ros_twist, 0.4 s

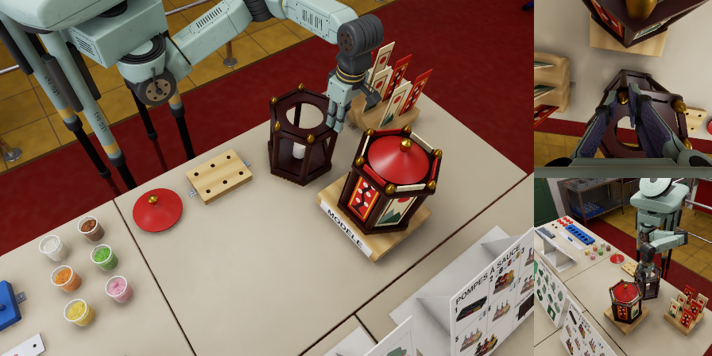R 698 202 213, 1 0 -100, -14 -99 0, 17. Base. Camera 929 -416 902, -32 44 -84, 79 61 2

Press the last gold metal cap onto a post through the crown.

twist: {linear: {x: 0.001, y: 0.000, z: 0.033}, angular: {x: 0.00, y: 0.00, z: 0.00}}
gripper: {position: 0.000}
cmd_vel: {linear: {x: 0.000, y: 0.000}, angular: {z: 0.000}}
